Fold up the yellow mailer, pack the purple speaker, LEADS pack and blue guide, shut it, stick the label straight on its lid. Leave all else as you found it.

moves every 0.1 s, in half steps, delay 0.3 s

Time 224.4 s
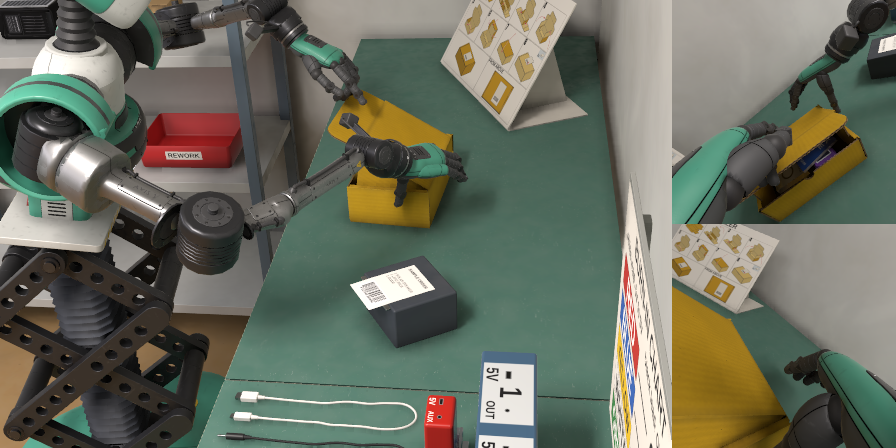C531 R522722642508592539587475542096t515487623i521605624m504606625r488607622l472605602e437683553 L481696684510598485410515541000t544414592i529379616m505455594r489451601l473438600e400679762

Li500507503r500499495l501499497
Lt500501500i499508503
R494498503 L496498496501500501500t500501499
R482498508 L488490484503502506500i499507502
R472500510 L481486474505502507500
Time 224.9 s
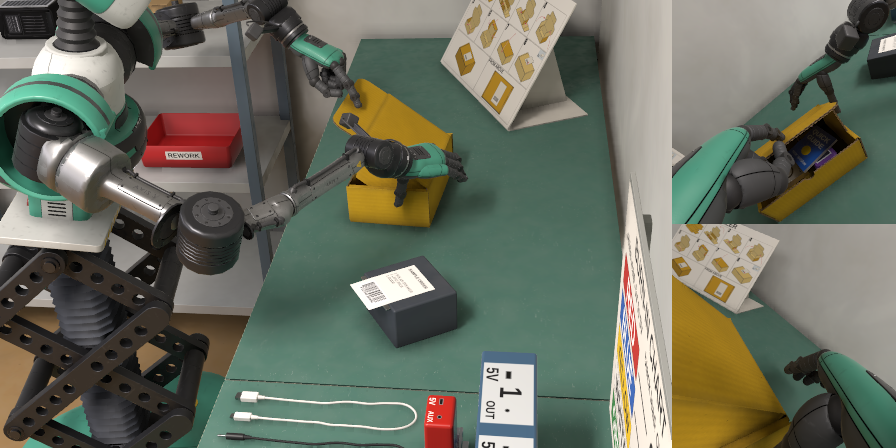C531 R522722642508592539587475542096t515488623i521605624m504606625r488607622l472605602e437683553 L481696684510598485410515541000t533421595i529388621m505460564r490463560l478463555e400679762

R472502510 L475498477505502507500
R480504506500498500500 L473520488
R487506505 L472538501
R492508503 L470548505501500501500i501501500
R493508502 L471552508
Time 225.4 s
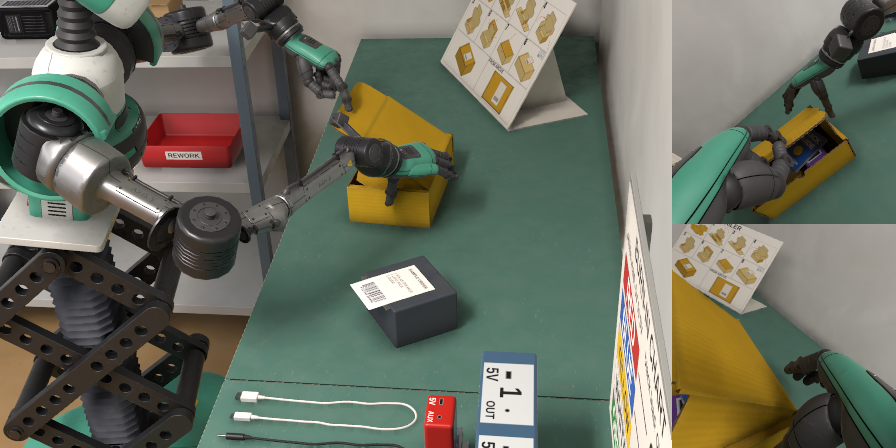C531 R517722644508592539587474542096t515488623i521605624m504606625r488607622l472605602e435684551 L476696680506599488410510542000t533422594i528394622m505460564r490462559l478463555e403681760

R494508500 L472552507i501501500
R496506502 L478550507502502504500
R499506501 L485550505503502508500
R499504501 L490550505503502508500i500502501
R500504500 L490550505503500508500
